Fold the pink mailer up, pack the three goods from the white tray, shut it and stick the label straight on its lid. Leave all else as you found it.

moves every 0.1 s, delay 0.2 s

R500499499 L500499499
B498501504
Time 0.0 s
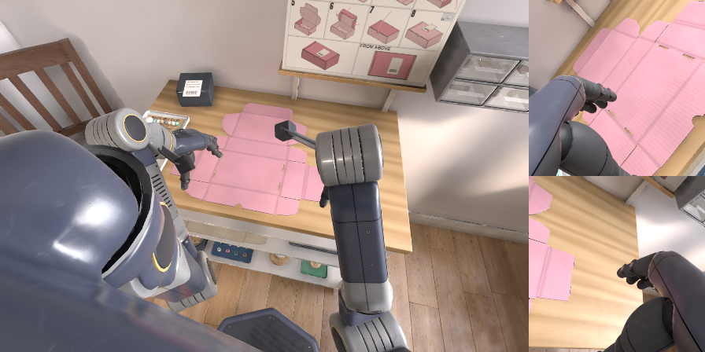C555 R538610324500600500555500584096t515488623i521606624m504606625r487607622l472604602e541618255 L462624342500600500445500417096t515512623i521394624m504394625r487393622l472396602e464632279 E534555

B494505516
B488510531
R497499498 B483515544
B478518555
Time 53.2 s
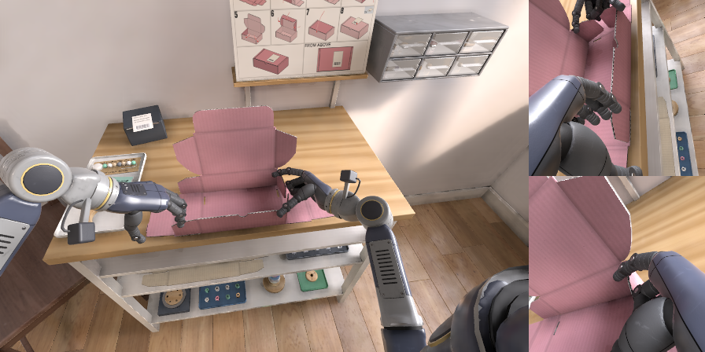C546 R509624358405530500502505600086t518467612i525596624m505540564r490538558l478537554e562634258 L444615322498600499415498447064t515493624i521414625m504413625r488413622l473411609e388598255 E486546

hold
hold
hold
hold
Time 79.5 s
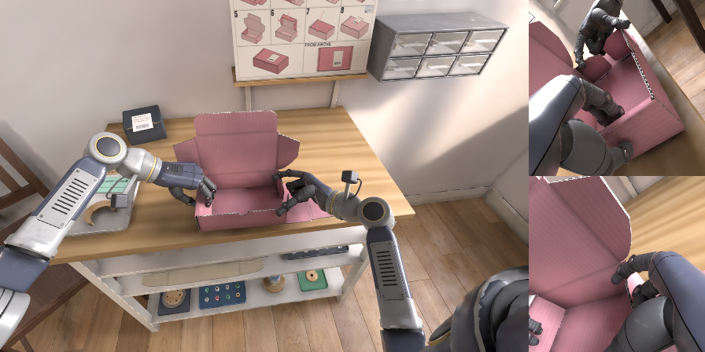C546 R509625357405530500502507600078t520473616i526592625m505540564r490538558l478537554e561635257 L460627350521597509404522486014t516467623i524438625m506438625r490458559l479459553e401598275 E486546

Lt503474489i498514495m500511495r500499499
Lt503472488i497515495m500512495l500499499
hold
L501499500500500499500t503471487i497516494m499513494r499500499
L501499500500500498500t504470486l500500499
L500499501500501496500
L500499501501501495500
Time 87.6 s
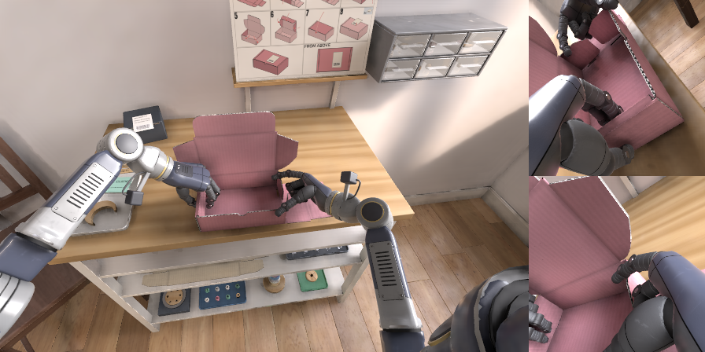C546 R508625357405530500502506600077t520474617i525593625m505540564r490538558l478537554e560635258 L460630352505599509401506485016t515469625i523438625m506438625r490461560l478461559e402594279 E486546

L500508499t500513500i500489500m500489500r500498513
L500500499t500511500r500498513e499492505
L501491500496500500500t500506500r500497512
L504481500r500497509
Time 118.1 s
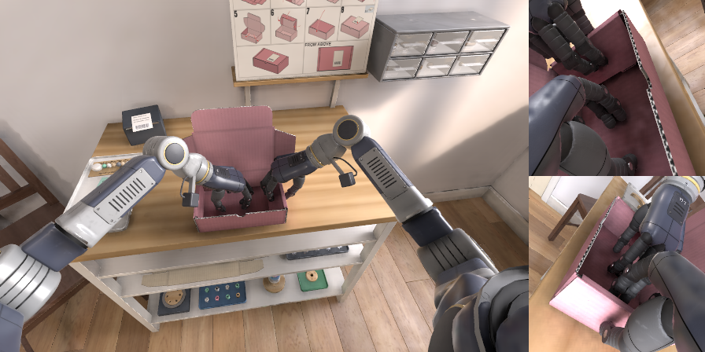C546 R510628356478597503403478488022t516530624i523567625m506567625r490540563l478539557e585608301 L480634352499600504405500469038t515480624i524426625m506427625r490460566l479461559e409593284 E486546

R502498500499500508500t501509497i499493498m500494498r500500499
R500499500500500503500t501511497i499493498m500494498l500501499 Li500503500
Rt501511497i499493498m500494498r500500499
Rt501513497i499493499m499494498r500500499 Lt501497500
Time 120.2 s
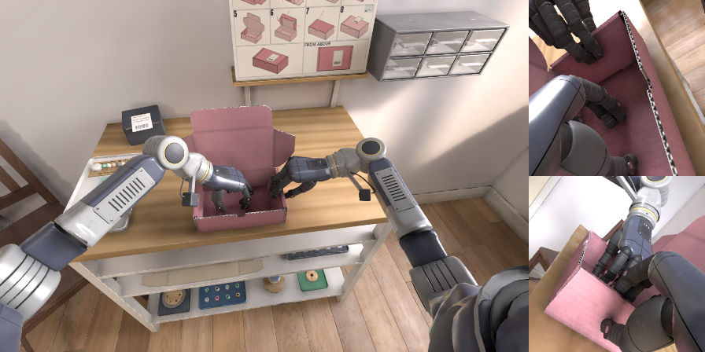C546 R511627357441580498420441488014t516533623i523561626m506562625r490542557l478541552e580616293 L479634352499600504405500469038t515480625i524427626m506427625r490460566l479461559e409593284 E486546

R499495499499499509500e498500500 Lt501495499i500502499
Rt503530487i498484494m498484491r500501499l500501499
hold
Lt500497500i500501500
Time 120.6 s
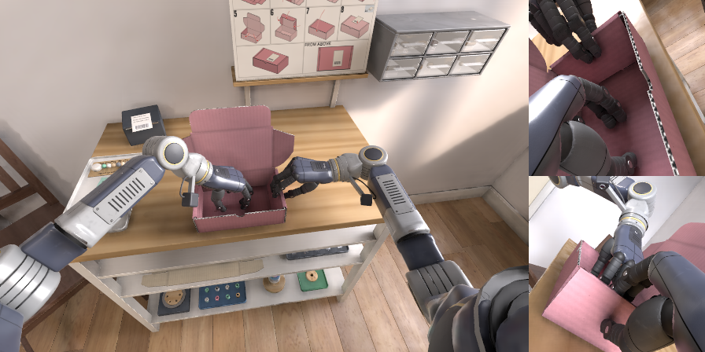C546 R511627357432573496428432489014t516532623i523562626m507562626r490543557l478541552e579618292 L480634352499600504405501469035t515478624i523428625m506427625r490460566l479461559e409593284 E486546

hold
Lt500498500
Li501501501
R498497499501500498500t502516495i498492497m501492496 Lt500499500i501500501
R496497498501501490500t500501500i500501500m500500501
R495497498502501485500t500499500i500502500m500502500
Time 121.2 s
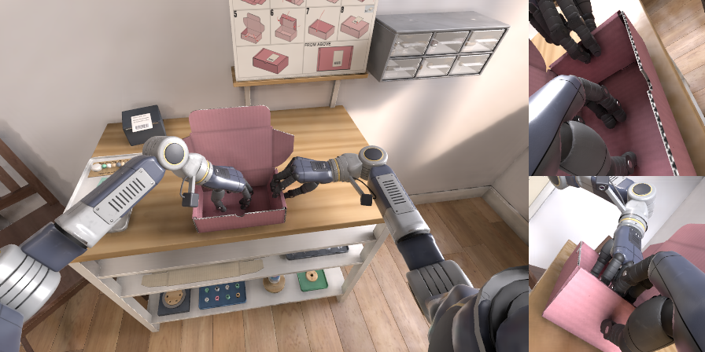C546 R510627357432573496427432488014t515532624i524562626m505562626r490543556l478542551e579618292 L479634352499600504405500469035t515478624i524428625m506427625r490460566l479461559e409593284 E486546

R494499498502501483500t500499499i501504500m499504500 Lt500499500
R495501498502501482500t500499499i500504500m499504499 Lt499500500i500499500
R495502499502501482500t500497499i500505499m500506499r500499502l500499501
R496502499501501482500t500497500m501504499r500498506l501498505e507484514
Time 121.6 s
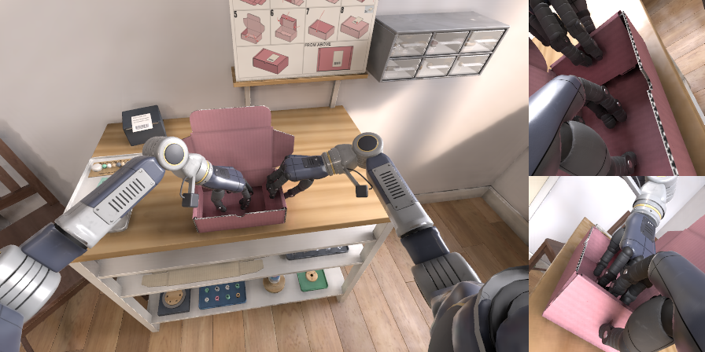C546 R509627356451587500414451488023t515527624i524565626m505565626r490543556l478542551e582615294 L479634352499600504405501469035t516478624i524428625m506427625r490460566l479461559e409593284 E486546

R496502499501501482500m501503499r500499504l500499503e506483515 Lt500501501i501499501
R496502500502501482500i499502500m502500499r500498507l501498507e503483516 Lt500502501
R496502500503501482500t501506500i499497500m501496499l501499504
R496502499502501482500t501507499m500495499r500499502l501499502
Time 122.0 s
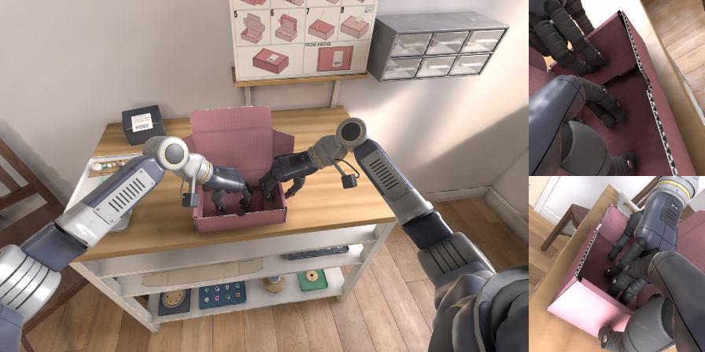C546 R509628356477597502403477488031t515524624i524570625m505571625r490542561l478540555e584608300 L480634352499600504405501469035t515477624i524428625m506427625r490460566l479461559e409593284 E486546

R496503499501501483500r500500498 Lt499503500i501498500
R496503499502501483500t501505499i500497500m500497500l500501498
R496502499502501482500t501506499i500497500r500501498 Lt499503500
R496502499502500482500t501508499m500497500r500501498l500501498 Lt499504501i501497501
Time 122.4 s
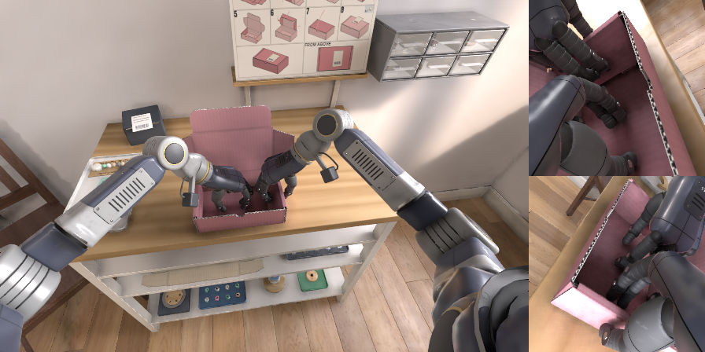C546 R508629356504600505401504490024t515528624i523567625m506567624r490540563l479539558e583601307 L480634352499600504405501469035t515478624i524428625m506427625r490460566l479461559e409593284 E486546

R497502499502501482500t501509498i500497499m500496499r500500497l500500498e487479519
R497502500502501486500t500508499m500497500r500500497l500501498
Rt500506499i501500500m500498500l500501498
Rt500505499r500501498l500501498 Lt498506500
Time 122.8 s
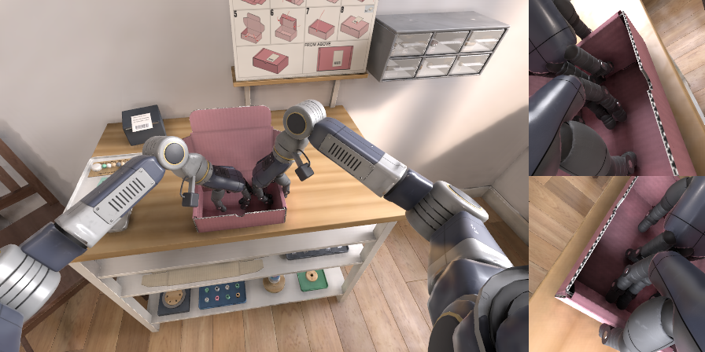C546 R508629356530595509405531491022t515528624i523565625m506565624r490541561l478540555e579592316 L479634352499600504405500469034t516477624i524428625m506429625r490460566l479461559e409593284 E486546

Rt500504499i500501500m500499500r500501499l501500499 Lm501496500
Rt500503499r500500501l501499501 Lt498507500
R501501500499500500500t501510498i499497500m500497500r500500502l501499502 Lt499506501i500497500m501496501
R502500500499500502500t502520494i499492498m499492498 Lt499506501m501495501
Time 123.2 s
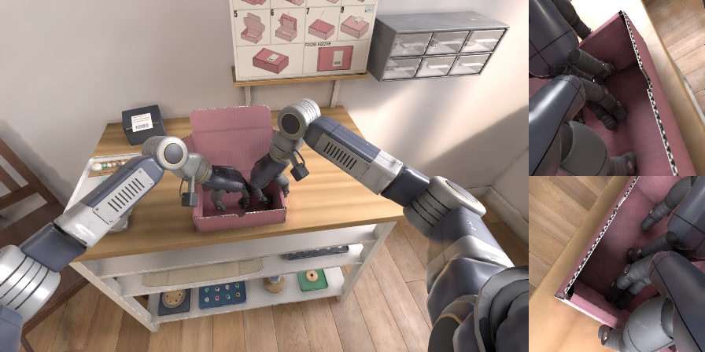C546 R508629357532594509406533491024t515526624i524565625m507565624r490542559l479541553e577590317 L479634353500600504405501468035t515478624i524427626m506429625r490460566l479461559e409593284 E486546

R503499500499500506500t502521494r499500500l500500499
R504499500499500511500t502521494i499492498m499490497
R505498500498500514500t502521494i499492498m499489496r500500498
R505498500498499515500t502520493i499490497m500487495 Lm499502500
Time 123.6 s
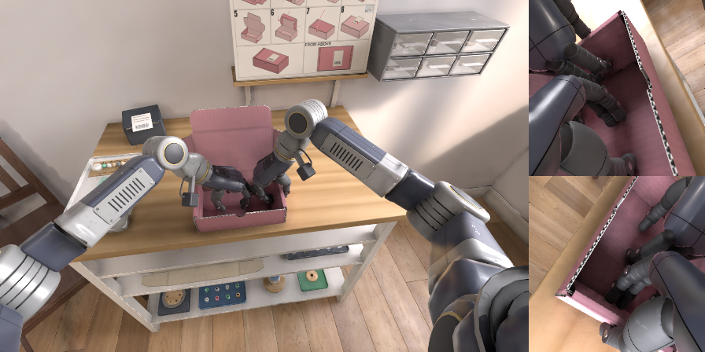C546 R508629356525596508404526491019t515530624i523563624m506565625r490541560l479540554e579592315 L480634352499600504405500469038t514479624i524427625m507425626r490460566l479461559e409593284 E486546

R505498500499499515500t502520492i498488496m500486494r500501499
R505499500499499515500t502521492i498487496m500486494r500501499l500501499 Lm499503499
R503499500499500512500
R501499500499500505500t502520492i498486495m499486494 Lt500504501
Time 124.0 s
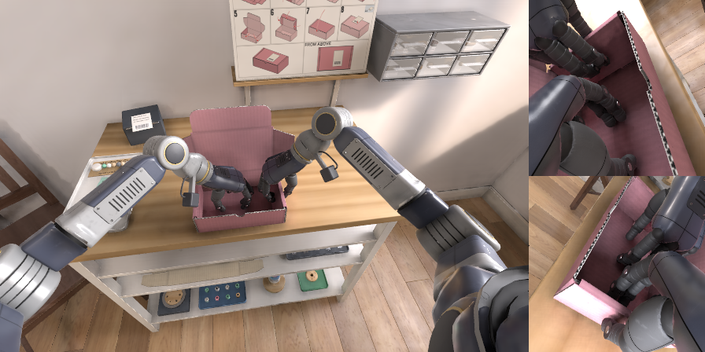C546 R510629357502600506401502489013t515535623i523563625m507563625r490542559l479540553e584599308 L480634352499600504405500469039t514480624i524427625m506425626r490460566l479461559e409593284 E486546

R500499500t503521492m499486494r500500499 Li501497501
Rt503522491i499487495m499486494l500500499 Lt501504501
Rt503523491i499488496
Rt503524490m499488495r499501499
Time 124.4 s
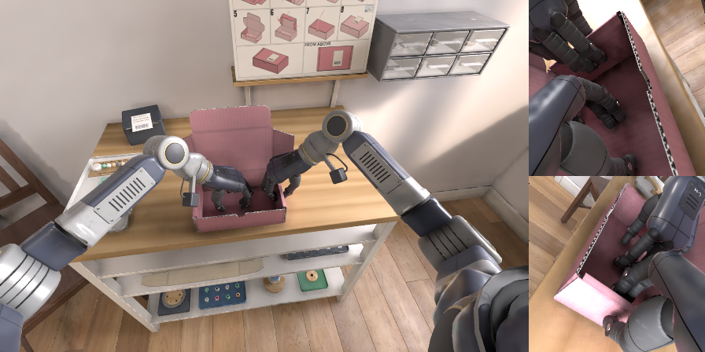C546 R510629357494600505401495489004t515538622i522557623m507557623r490542558l478541552e584603305 L480634352499600504405500469038t514480625i524428625m506427625r490460566l479461559e409593284 E486546

Rt503525489i498488496m498487494 Li500496502
R498500499500500498500t501513495i499494498m499493497e501494504 Li500496501
R496501500501499493500t500500499i500500499m500500499r501499500 Lt501503501
R495502500501499492500t500499500i500502500m501502500 Li501495501
Rt500498500i500503500m500504500
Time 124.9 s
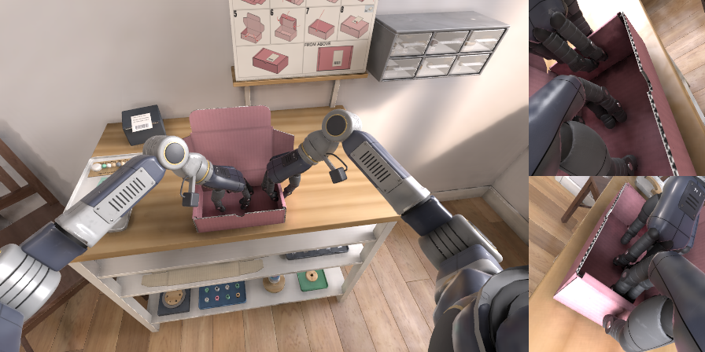C546 R510629357496600505401496489004t515538623i523556624m506557624r489543557l478541552e585602305 L480634352499600504405500469038t514481625i523428626m506427625r490460566l479461559e409593284 E486546

R499496500500500500500t500498499i500504500m500505500 Lt502503500i501495500
R500486500500500502500t500493500i500509501m500509501r500499502l500500501
R501477500499500504500t500488500i501511501m500511501r500498503l501498503
R501473500499500505500t499488501i501510501m500509501r499499506l501498505
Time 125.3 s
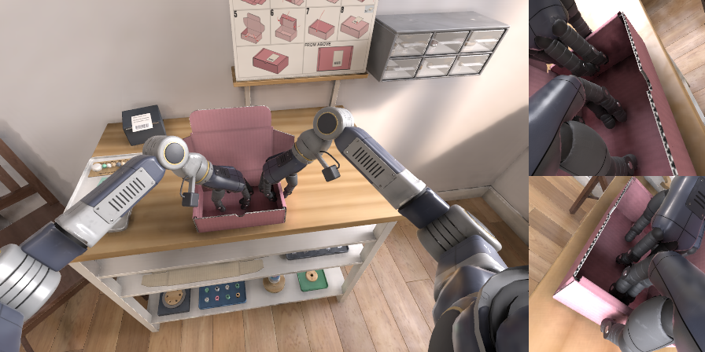C546 R509628357502600506401503488012t516532623i523559624m507560624r491542557l478541551e584599308 L480634352499600504405500469037t515480625i524428626m506427625r490460566l479461559e409593284 E486546

R507477501499500504500t499493501i500506501m500506501l500499503
R518486503498501503500i500503501r500499503l500500502 Lt502503500
R520497503r500500502l500500502
R510506501499501500500i500501500r500500502
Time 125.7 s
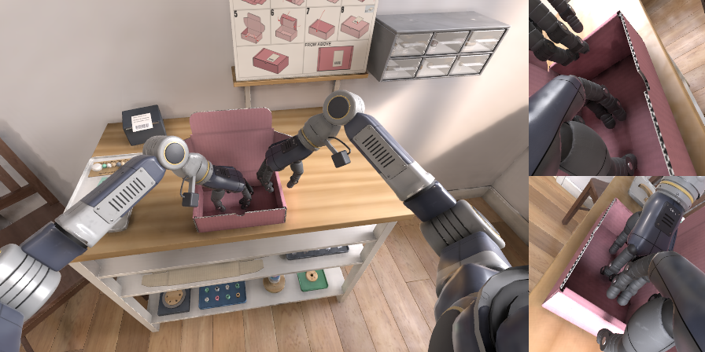C546 R511618357496600505401496488036t515520624i524571625m507572625r490540562l479539556e585597309 L480634352499600504405500469038t515480624i524427625m506427625r490460566l479461559e409593284 E486546

R502511500m499500500r500500502e502502497
R499512500r500500502l500500502 Lt502502501
R500511500
Rm500502502 Lt502502501i500496501
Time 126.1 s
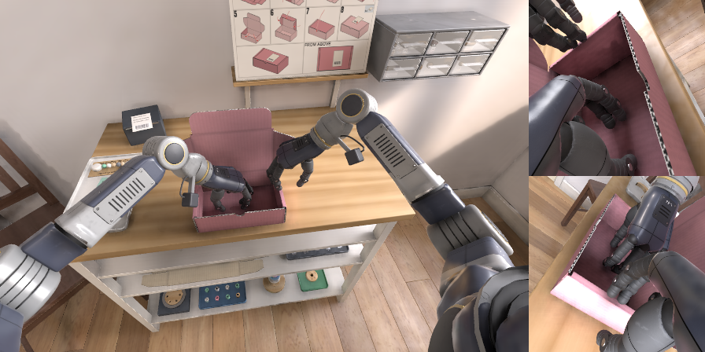C546 R516619358494600503401494489037t515520624i524573625m507572625r490540565l478539558e587597307 L479634352499600504405500469038t515480624i524427625m506427625r490460566l479461559e409593284 E486546

Rl501500501
Rm500503503
Rm500504504
hold
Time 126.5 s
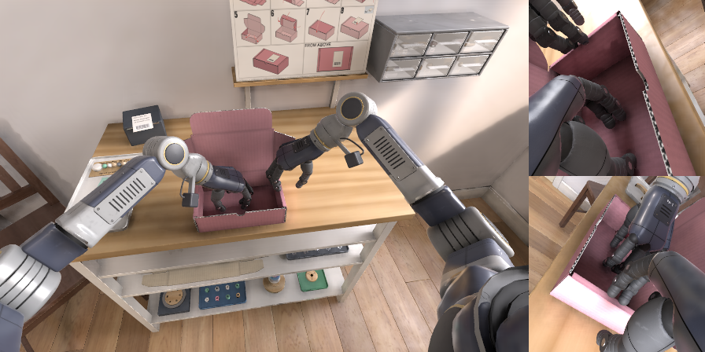C546 R515620358493600503401493489037t515520624i524573625m506571623r490540566l478539559e587598307 L479634353499600504405500469037t514479624i524426625m506427625r490460566l479461559e409593285 E486546

Rm500505504 Lt503503501i501497502
Rm500505504
Li501497501
Rm499506504
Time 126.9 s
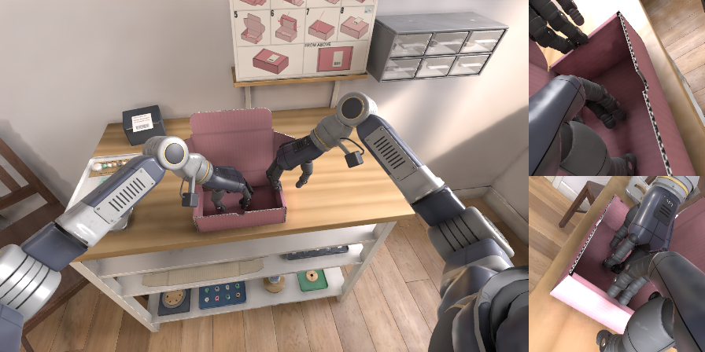C546 R515619359493600503401493489037t515520624i524573625m506571624r490540566l479539560e587598307 L479634353499600504405501469037t514479624i523427626m506427625r490460566l479461559e409593285 E486546

Rm499506505
hold
Rm500507505 Li501497500
Lt501501500
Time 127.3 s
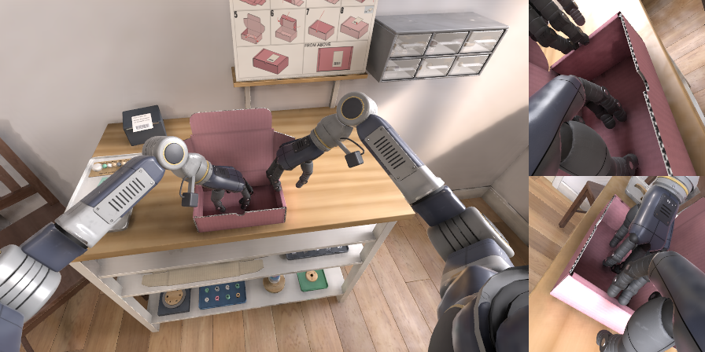C546 R515619359492600503401493489037t515520624i524573625m506572624r490540566l479539560e587598307 L479634353499600504405501469038t516480625i524427626m506427625r490460566l479461559e409593285 E486546

hold
hold
R501502500m499507504 Lt501501500i501497500
R501492500
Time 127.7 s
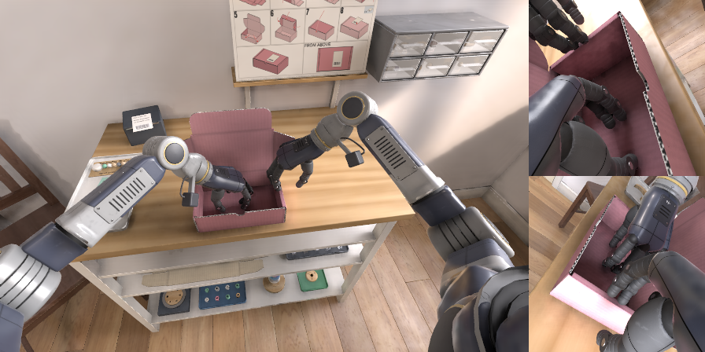C546 R515619359492600503401493489037t515520624i524573625m506572625r490540566l479539560e587598307 L479634353499600504405500469038t516480625i524427626m506427625r490460566l479461559e409593285 E486546

R501487497498501504500
R504486494497502512500m500498498
R511490495497503515500m501495496
R516494499497503516500m501495497 Lt499500500
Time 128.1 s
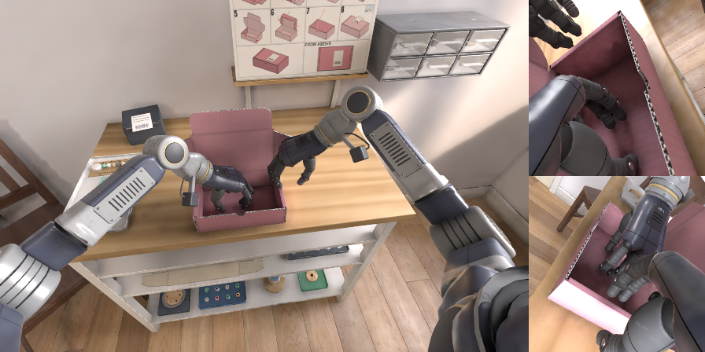C546 R516615357488599501401488490041t515520624i524573625m506579629r490540566l479539560e588597306 L480634352499600504405500469038t516481624i524427625m506427625r490460566l479461559e409593284 E486546

R522497504498503516500 Li500498501
R526499507499503516500e505511484
R528499510499503516500e504508488
R528499512499503516500e500506492 Lt500499500
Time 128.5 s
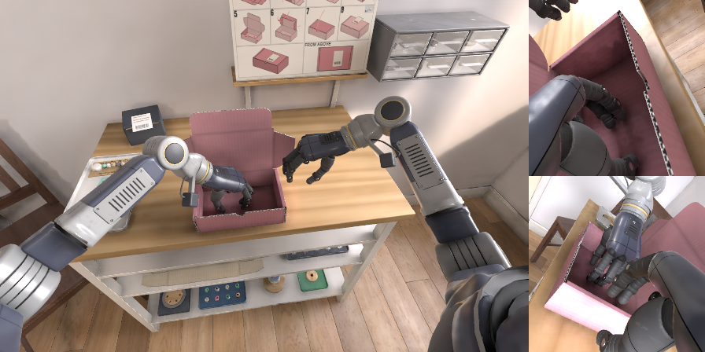C546 R523612358464593499407464496038t515520624i524573625m506573626r490540566l479539560e590605299 L479634352499600504405500469038t516481624i524427625m506427625r490460566l479461559e409593284 E486546

R522500516498505515500e497504497
R515501521497507514500e495502502 Lt499498500
R505501527496509513500e493500508
R497501531495510512500
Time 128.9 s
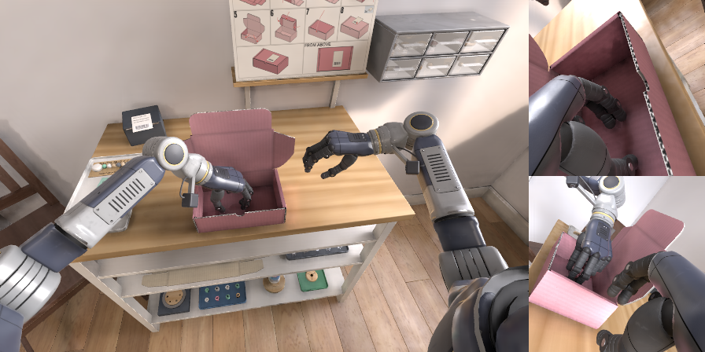C546 R534612366440580500420440505038t515520624i524573625m506573626r490540566l479539560e590608295 L479634352499600504405501469038t515481624i524427625m506427625r490460566l479461559e409594284 E486546

R493500533494511511500
R491501533493511510500 Lt499497500
R481501521494509506500
R470500505495507502500
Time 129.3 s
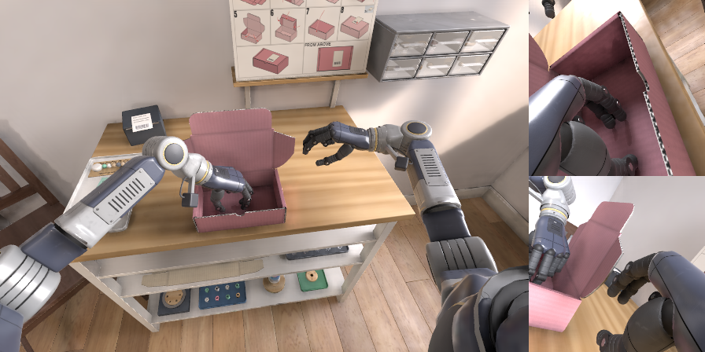C546 R532612379428569504433429520038t515520624i524573625m506573626r490540566l479539560e586608299 L479634352499600504405501469038t515481624i524427625m506427625r490460566l479461559e409593284 E486546

R474499493
R486499488e501509489 Lt499497500
R497500478502500497500 Lt499497500
R504500468504499493500
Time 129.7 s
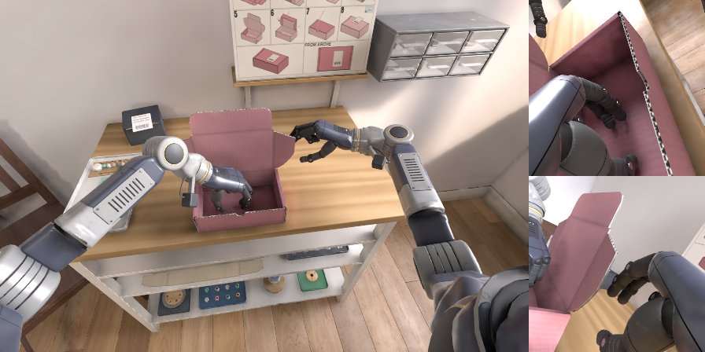C546 R522611380426567505437428530038t515520624i524573625m506573626r490540566l479539560e582611299 L479634352499600504405501469038t515480624i524426625m506427625r490460566l479461559e409593284 E486546

R499500465505500490500
R488501468505501488500
R479499475504504488500 Lt499496500
R473495484503508490500e501505490
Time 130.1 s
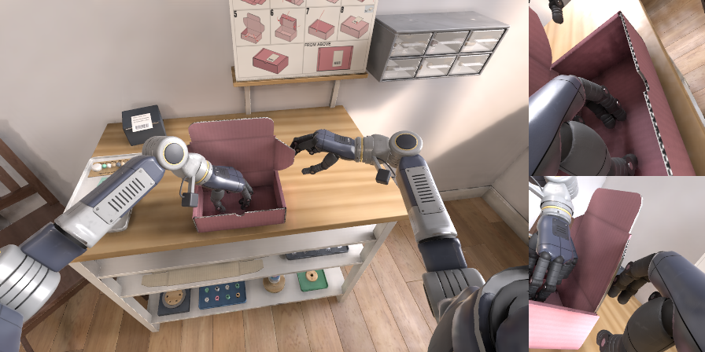C546 R522612368434575510429434526038t515520624i523573625m506573626r490540566l479539560e584617289 L479634352499600504405500469038t515480625i524427625m506427625r490460566l479461559e408593284 E486546

R467493491501509491500e500500498 Li500498500
R464492495501510492500e497498507
R465494501500512493500
R471496509498515495500m500504500
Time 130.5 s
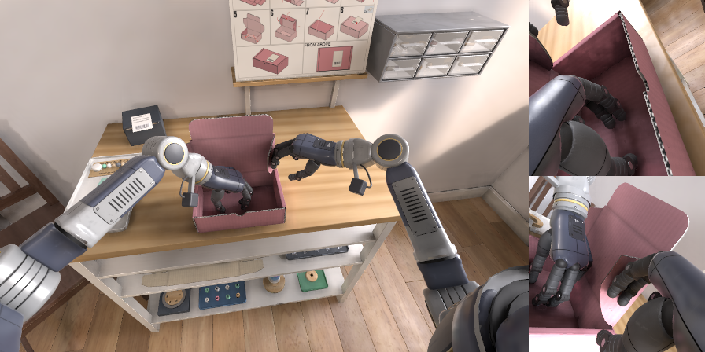C546 R510610362449584520423445534036t515520624i524573625m506570625r490540566l479539560e584620284 L479634352499600504405500469038t515480625i524427625m506427625r490460566l479461559e408593284 E486546

R478498513498517496500
R485499513498516497500m500504500 Li501500501
R492499510499510498500m500504501
hold
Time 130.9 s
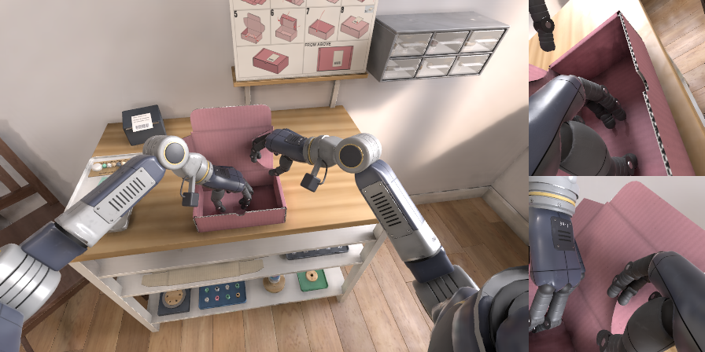C546 R500609366461588528429452552037t515520624i524573625m506572625r490540566l479539560e582618290 L479634352499600504405500469038t515479625i523426625m506427625r490460566l479461559e409593285 E486546

R509499493499496498500
R521498481497488496500 Lt498496499
R533498482496485494500
R541498490495484493500
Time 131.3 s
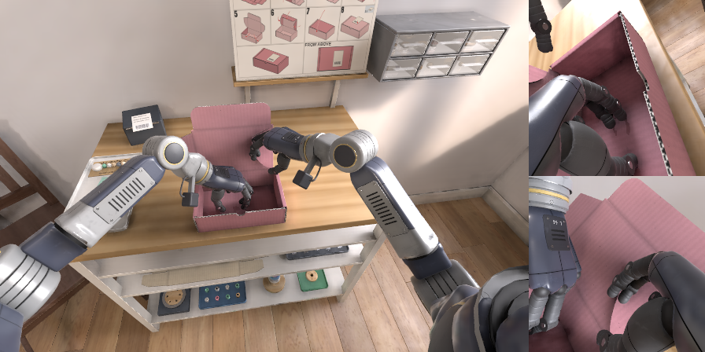C546 R501608365464589527428455553038t515520624i524573625m506575626r490540566l479539560e582617291 L480634352499600504405501469038t515479625i524426626m506427625r490460566l479461559e409593284 E486546

R533502489495487493500e519485501
R518507481496490493500m500499500 Lt500499500i500499500
R509511476497492493500m500498499
R507511477497493494500
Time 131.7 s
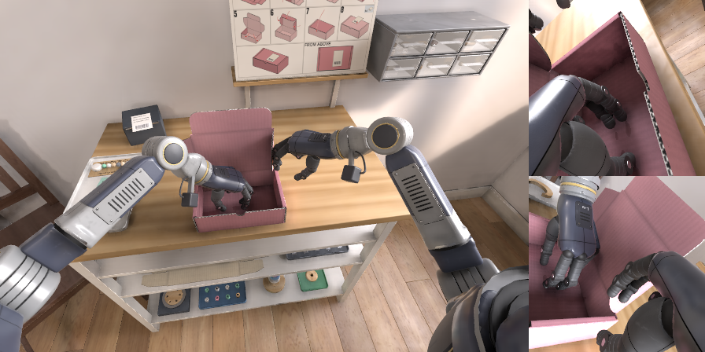C546 R516609358469594514415466540039t515520624i524573625m506575626r490540566l479539560e590612290 L479634352500600504405501469035t514478624i524427626m506427625r490460566l479461559e409593284 E486546

R505507485498495496500m500499500 Lt501500500
R502502494499498498500
R500500499 Lt501501500
hold
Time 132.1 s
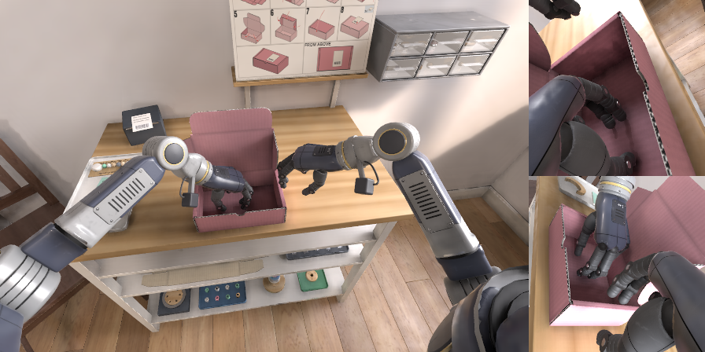C546 R519613350475596509409474533038t515520624i524573625m506574625r490540566l479539560e592612287 L479634352500600504405501469035t514478624i524427625m506427625r490460566l479461559e409593284 E486546

Lt502501500
hold
Lt502501501
R500500500
Lt502502501
Lt503502501
Lt503503501
hold
